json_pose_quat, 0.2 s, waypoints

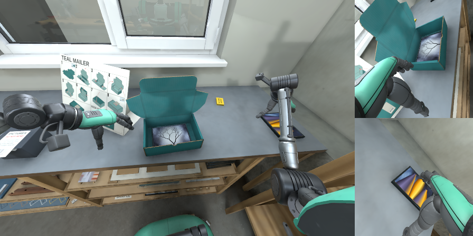R 479 -558 869, -1 -1 -100, 17 -99 1, 96, tips 15 -34 109, 21 127 110, 4 127 111, -13 128 107, -30 123 87. L 443 136 902, 5 -6 -100, -56 82 -7, 96, tips 15 12 123, 21 -105 124, 4 -106 125, -12 -107 121, -29 -104 102. Base. Head -12 36. Camera 157 -17 1259, 68 -16 -72, -20 -98 3
{"right": {"position": [0.479, -0.558, 0.869], "rotation": [0.005, 0.996, 0.085, -0.007], "gripper": 0.096, "thumb": [0.015, -0.034, 0.109], "index": [0.021, 0.127, 0.110], "middle": [0.004, 0.127, 0.111], "ring": [-0.013, 0.128, 0.107], "little": [-0.030, 0.123, 0.087]}, "left": {"position": [0.443, 0.136, 0.902], "rotation": [0.014, -0.294, 0.955, -0.034], "gripper": 0.096, "thumb": [0.015, 0.012, 0.123], "index": [0.021, -0.105, 0.124], "middle": [0.004, -0.106, 0.125], "ring": [-0.012, -0.107, 0.121], "little": [-0.029, -0.104, 0.102]}, "base": [0.000, 0.000, 0.000], "head": [-0.202, 0.634]}

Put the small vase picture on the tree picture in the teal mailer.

{"right": {"position": [0.472, -0.615, 0.860], "rotation": [0.010, 1.000, 0.019, -0.004], "index": [0.021, 0.126, 0.110], "little": [-0.030, 0.122, 0.087]}, "left": {"position": [0.443, 0.135, 0.902], "index": [0.021, -0.106, 0.124], "little": [-0.029, -0.105, 0.102]}}
